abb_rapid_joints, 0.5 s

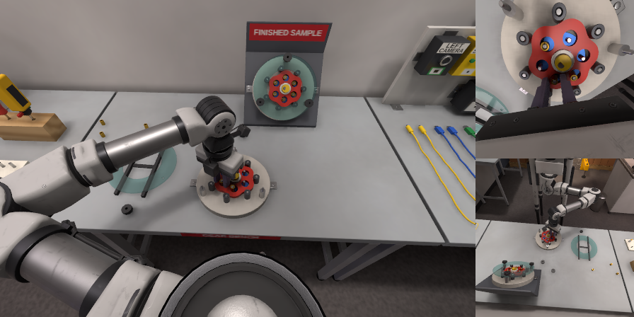R joints -78 94 86 134 85 90 -27, 580 64 49, 0 0 -100, -49 -87 0, 22. Torso joints 622. Base. Head 3 50. Camera 247 4 549, 64 3 -77, 5 -100 0
MoveAbsJ [-77.7,93.9,86.3,133.8,84.5,90.0,-26.7], vmax, fine, tool0;
g_MoveTo 21.8;
Set_torso [622.1];
Set_base [0.0,0.0,0.0];
Set_head [2.7,50.4];

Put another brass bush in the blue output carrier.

MoveAbsJ [-78.5,96.1,81.6,128.6,79.9,92.8,-21.3], vmax, fine, tool0;
g_MoveTo 19.8;
Set_base [-0.1,0.2,0.0];
